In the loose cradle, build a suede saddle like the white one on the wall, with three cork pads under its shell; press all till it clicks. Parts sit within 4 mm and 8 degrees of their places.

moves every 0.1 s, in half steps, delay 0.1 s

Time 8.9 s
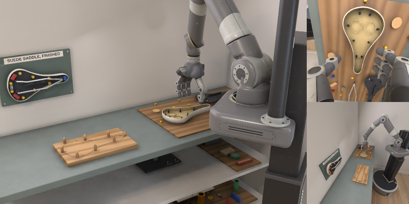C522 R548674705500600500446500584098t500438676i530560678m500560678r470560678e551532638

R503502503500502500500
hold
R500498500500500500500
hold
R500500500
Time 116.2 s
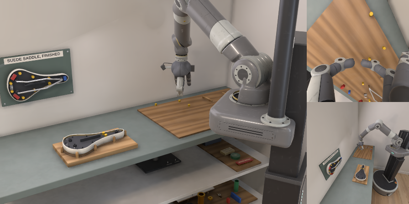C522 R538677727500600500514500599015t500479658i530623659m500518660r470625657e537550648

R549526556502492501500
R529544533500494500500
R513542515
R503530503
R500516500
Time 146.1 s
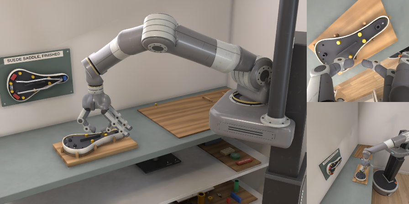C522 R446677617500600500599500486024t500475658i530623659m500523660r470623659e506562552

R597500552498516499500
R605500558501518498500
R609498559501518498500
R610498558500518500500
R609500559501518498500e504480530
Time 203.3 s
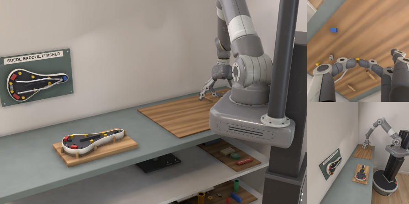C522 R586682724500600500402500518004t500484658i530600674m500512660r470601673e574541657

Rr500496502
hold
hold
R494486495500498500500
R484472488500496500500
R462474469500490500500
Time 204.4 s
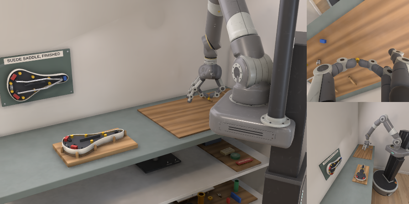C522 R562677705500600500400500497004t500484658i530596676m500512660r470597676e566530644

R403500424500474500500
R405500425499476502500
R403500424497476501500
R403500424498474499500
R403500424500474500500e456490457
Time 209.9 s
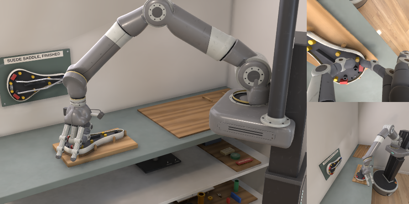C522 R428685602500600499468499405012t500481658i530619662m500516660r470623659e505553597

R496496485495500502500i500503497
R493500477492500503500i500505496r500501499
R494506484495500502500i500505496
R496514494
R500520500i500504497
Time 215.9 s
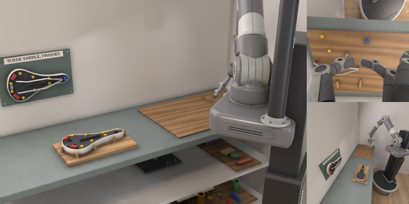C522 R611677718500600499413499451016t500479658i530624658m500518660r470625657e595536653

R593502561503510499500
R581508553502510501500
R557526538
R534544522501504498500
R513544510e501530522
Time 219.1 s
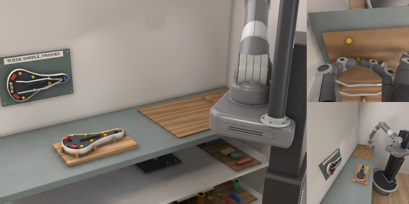C522 R631696731500600500409500458005t500484659i530624658m500513661r470625657e606556667

Ri500498502m500495497r500494505
Rt500503498i500496503m500494497r500493506
Ri500497502r500492506
Rt500504498i500497502r500492506
Ri500499501m500493497r500492506
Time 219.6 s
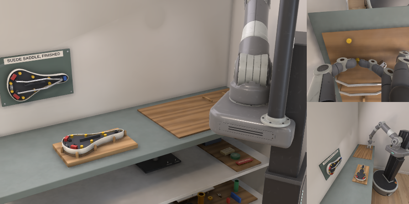C522 R631696731500600500409500458004t500484658i530616664m500512660r470618663e606556667

Rt500505498i500500499r500492505
Rt500505497i500499500m500492496r500492505
Rt500506497i500497502m500491495r500492505
Ri500492505m500490495r500492505
Ri500492505r500492505
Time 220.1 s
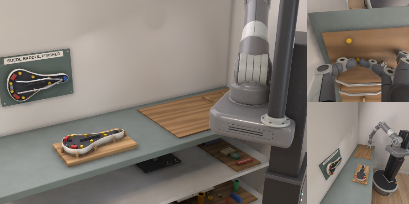C522 R631696731500600500409500458004t500484658i530611668m500512660r470607670e607556667

Ri500493504
Ri500493504
R500494500
R501480498
R500460500i500496502
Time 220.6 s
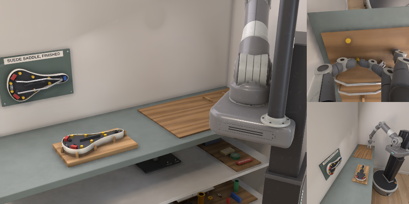C522 R631695731499600499409499458004t500484658i530601674m500512660r470601674e607555666

R500440500
R500442500i500497501r500499500
R500460500500500500500
R500478500i500497501r500498501
R500490500r500497501
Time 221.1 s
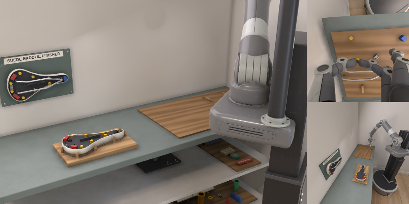C522 R631683731500600500409500458004t500484658i530597675m500512660r470599675e605548662

hold
hold
R500500500
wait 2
R495484497i500499500r500499500
R485472491
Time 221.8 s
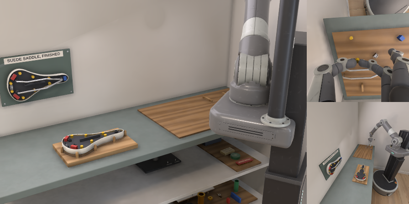C522 R631682731500600500409500458004t500484658i530595676m500512660r470595676e605547661

R458474476500502500500
R430484461500504500500
R408492451500506500500
R398498444500506500500e440462472
R393500441498506499500
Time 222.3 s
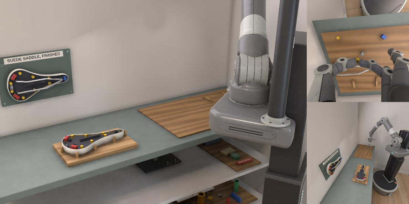C522 R616677724500600500408500461004t500484658i530594676m500512660r470594676e597538655

R391500441498506499500
R393500441499506502500
R395500442499504502500
R395500442497504501500
R391500441498506499500
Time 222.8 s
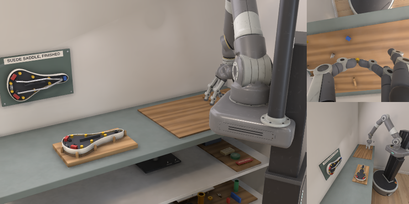C522 R587677708500600501406500466004t500484658i530594676m500512660r470594676e581530647

R393500441500506500500
R393498441499506502500
R393500441499504502500
R392500443500504500500
R393500441498506499500
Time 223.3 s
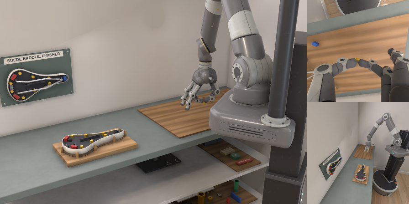C522 R553677690500600501404500471004t500484658i530594676m500512660r470594676e563525635

R393500441499506502500
R393500441499504502500e446500464
R393500441499504502500e443502460
R393500441499506502500e447504462
R394500442499506502500e451506464
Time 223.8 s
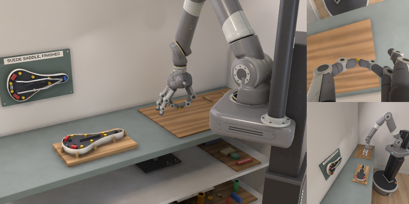C522 R526677676500600500403500476004t500484658i530594676m500512660r470594676e550525627

R395500442500504500500e452510465
R393500441500504500500e452512465
R393498441499506502500e451514464
R393500441499506502500e451518464
R395500442499506502500
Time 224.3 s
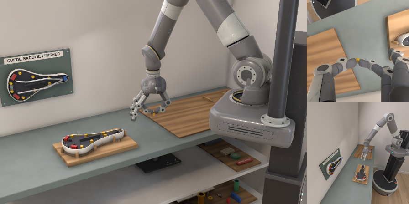C522 R494677658500600500402500482004t500484658i530594676m500512660r470594676e533529614

R395500442499504502500
R393500441499504502500
R393500441500506500500
R392500443500506500500
R392500443499506502500
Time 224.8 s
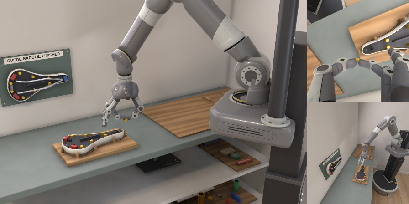C522 R467677643500600500401500487004t500484658i530594676m500512660r470594676e522535606

R395500442499504502500
R395500442501504503500
R395500442501506503500
R393500441499506502500
R394500444499504502500
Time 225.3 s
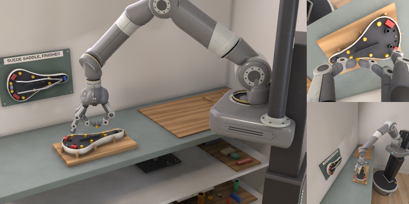C522 R434677626500600500400500493004t500484658i530594676m500512660r470594676e506551596

R395500445499504502500
R411506450499504502500
R430514461501504503500
R457520478
R481522493
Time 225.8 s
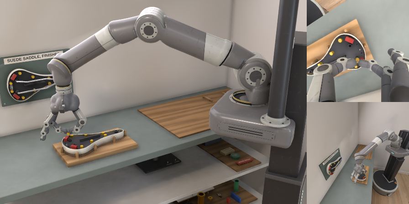C522 R410679612500600500400500497004t500484658i530594676m500512660r470594676e496569591

R494514499499500502500
hold
hold
R502500501
hold
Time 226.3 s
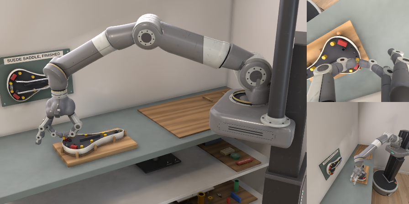C522 R408681612500600500400500497004t500484658i530594676m500512660r470594676e496571591

hold
hold
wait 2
R502512501500502500500
R503522503
R503526503
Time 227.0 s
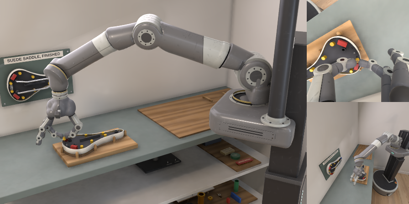C522 R409684612500600500400500498004t500484658i530594676m500512660r470594676e495572591

R502520501
R500510500
R500502500
hold
hold
Rt500505497m500493496
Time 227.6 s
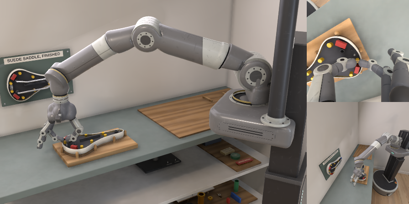C522 R409687613500600500400500498004t500484658i530594676m500512660r470594676e495573592

Rt500502499m500497499
Rt500499500m500501500
Rt500498500m500502500
Rt500496500m500504500
Rt500497500i500510495m500504500r500510495
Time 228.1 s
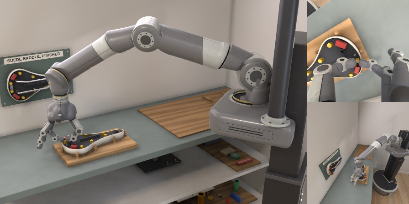C522 R409687612499600500400499498005t500484658i530594676m500512660r470594676e495573592

Ri500520489r500520489
Rr500520488
Ri500515490r500515490
R500492500i500512491r500511492
R500484500i500510493r500508494
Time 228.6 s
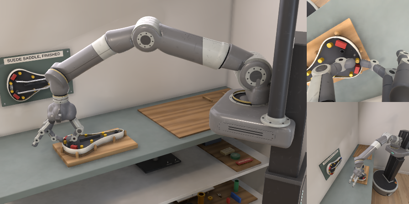C522 R409687612499600500400499498012t500481658i530614665m500516660r470615664e495573592

R498484499i500506495r500505496
R496490500
R484496501500500504500i500502498r500502498
R477502502500500509500i500503497e498506495
R482506501
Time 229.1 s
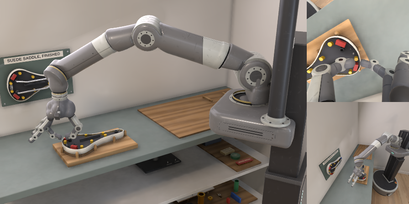C522 R407684613498600500400498498012t500481658i530621660m500516660r470624658e495572592

R492512498500500504500i500504496
R500520500i500503497
R504526500
R504532502t500500501
R504540502i500503497
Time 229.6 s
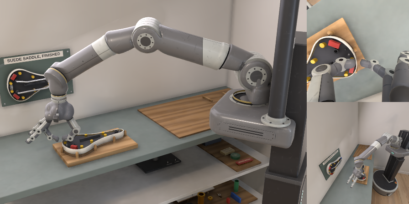C522 R405687612494600500400494498010t500483655i530620661m500516660r470625657e495574591

R502538501t500497505
Rt500496507i500503497
R497520501t500494509i500503497
R496504500t500494510i500503497
R495488502t500493510i500507494
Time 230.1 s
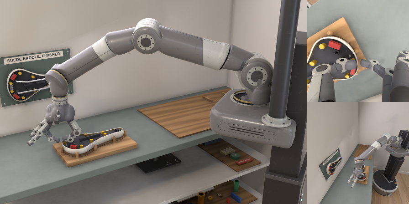C522 R405687612495600500400495498008t500484654i530618663m500516660r470625657e495574591

R497474501500500500500t500493508
R497466501500500496500i500507493
R498464499500500491500t500500499i500503497
R500476500500500491500t500503496i500502498
R500490500t500503496i500503498
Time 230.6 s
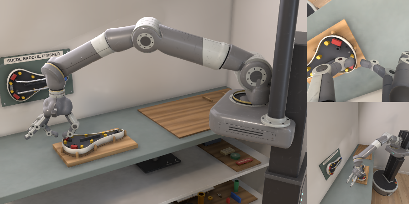C522 R405680613499600500400499498014t500479662i530622659m500516660r470625657e494575591

Rt500502497i500504496
R500498500i500502498
hold
hold
hold
R513492506t500498500m500502500
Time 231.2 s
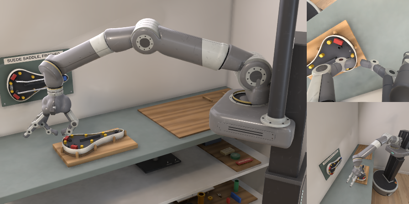C522 R404679612500600500400500498011t500481658i530625656m500516660r470625657e494575591

R531486514500498500500
R558486527m500502500
R582494538500496500500
R599498548500494500500
R608500552500494500500
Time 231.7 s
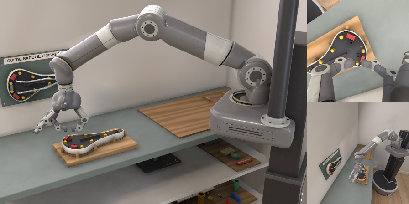C522 R419677619500600500400500495015t500480658i530625657m500518660r470625657e503557594

R611500551500496500500
R613500550501496498500
R613500550499494497500
R612500552499494497500
R612500554501494498500e544458525
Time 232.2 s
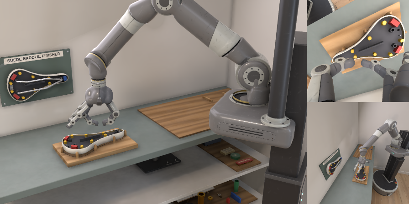C522 R447677632499600500400499491016t500479658i530625657m500518660r470625657e514542600

R611500551501496498500
R609500550499496497500
R610500553499494497500
R612500554501494498500
R611500551501496498500
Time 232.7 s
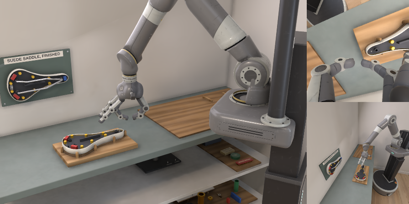C522 R478677646499600500401499485016t500479658i530625657m500518660r470625657e528531609

R610500549501496498500
R611500551501494498500
R611500551499494497500
R611500551499496497500
R610500553501496498500
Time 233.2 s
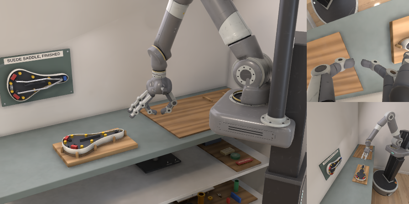C522 R509677660499600500402499480016t500479658i530625657m500518660r470625657e543525619

R610500553500494500500
R611500551500494500500
R611500551501496498500e546496528
R611500551501496498500e545500527
R611500551501494498500
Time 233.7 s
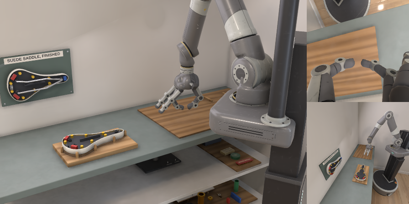C522 R542677676499600500403499475016t500479658i530625657m500518660r470625657e561522630

R611500551501494498500
R611500551500496500500
R610500553500496500500
R612500552501496498500
R611500551501494498500
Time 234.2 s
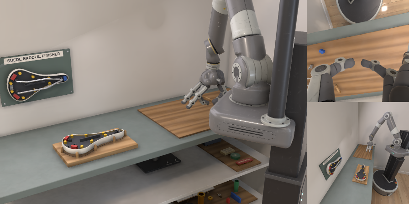C522 R573677690499600500405499469016t500479658i530625657m500518660r470625657e577524638

R609500550501494498500
R611500551501496498500
R611500551501496498500
R610500553500494500500
R611500551500494500500e548528529
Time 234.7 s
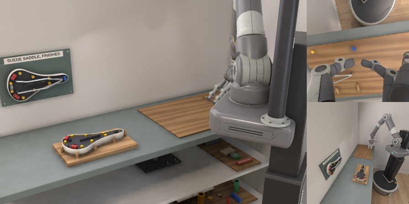C522 R604677704500600499407499464016t500479658i530625657m500518660r470625657e593530647

R611500551501496498500
R607500550501496498500
R602502547503496499500
R593508543503496499500
R565526530501496498500
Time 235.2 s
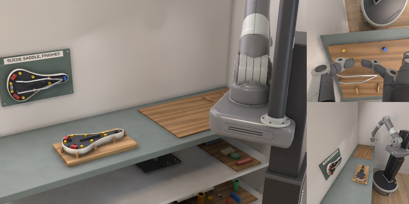C522 R634677718500600500408499460016t500479658i530625657m500518660r470625657e607540654

R538544518
R515542509
R505530503
R501516498
hold
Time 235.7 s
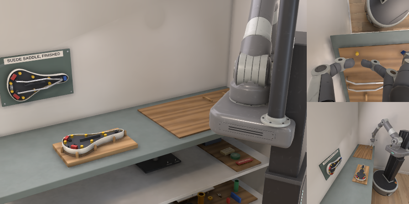C522 R642686721500600499409500459016t500479658i530625657m500518660r470625657e611547659

hold
hold
hold
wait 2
R500512500
R502526501
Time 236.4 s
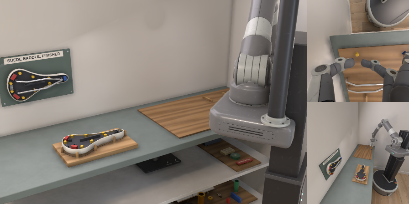C522 R642687721500600500409500459016t500479658i530625657m500518660r470625657e611547659

R504536502
R504538502
R501532498
R498520499
R498510499
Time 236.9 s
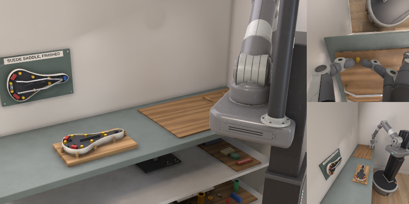C522 R642696721500600499409500459016t500479658i530625657m500518660r470625657e613552662

hold
R500500500
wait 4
Rt500506500m500495500
R500498500
Rm500495500
Rt500504500m500495500
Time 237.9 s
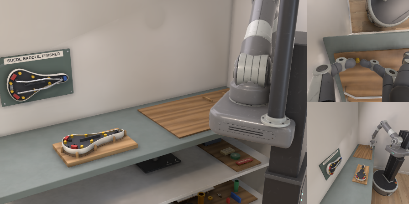C522 R642697721500600500409500459007t500484658i530625657m500514660r470625657e613553663

Rt500501500m500495500
Rt500500499i500498501m500497498r500499501
Rt500501498i500494505m500496497r500494505
Ri500493506r500493506
Rt500504498i500494505m500495498r500492506
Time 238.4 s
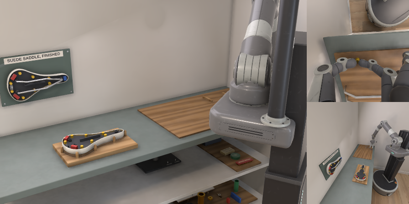C522 R642696721500600500409500459004t500484658i530621660m500512660r470622659e613553663

Rt500505498i500492506m500494498r500492506
Ri500492506r500492506
Ri500492505m500493497r500492505
Rt500506497i500492505m500492496r500492505
Ri500492505m500491496r500492505
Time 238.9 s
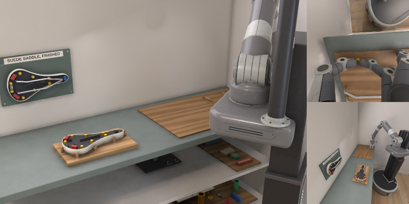C522 R642696721500600500409500459004t500484658i530611668m500512660r470611668e613553663

Rt500507496i500492505m500491495r500492505
Ri500492505r500492505
Ri500492504r500492505
R504502500
R504494500
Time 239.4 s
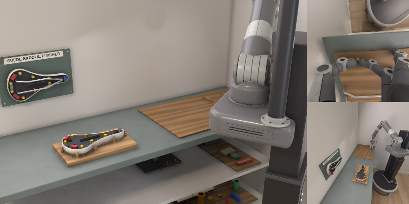C522 R642696721499600499409499459004t500485658i530603672m500512660r470604672e614553663

R504480500i500493503r500496502
R502460501
R498440499i500496502r500499500
R498440499r500498501
R500458500
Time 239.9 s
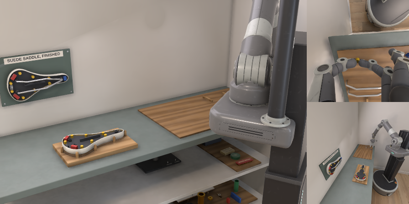C522 R642686721500600500409500459004t500485658i530595676m500512660r470599675e612546658

R500480500r500497501
R500492500
R500496500
hold
hold
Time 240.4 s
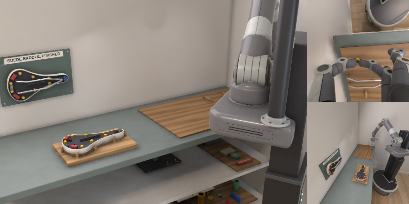C522 R642681721500600500409500459004t500485658i530594676m500512660r470595676e611544657

hold
R493486497
R481474489500498500500
R453476474500496500500
R425486461500494500500e460462477
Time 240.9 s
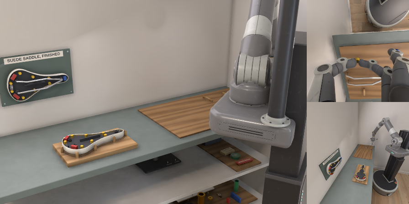C522 R639678720500600500409500458004t500485658i530594676m500512660r470595676e610542655

R406494452500492500500e450460475
R395498447500492500500e449462472
R390500442499492502500e450466470
R390500442499490502500
R390500442500490500500
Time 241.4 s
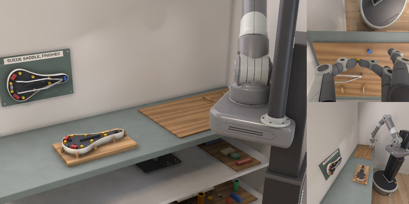C522 R609677704500600501413500450004t500485658i530594676m500512660r470595676e594529646

R389500444498492499500
R389500444497492501500
R392500443499490502500
R393500441499490502500
R390498442499492502500
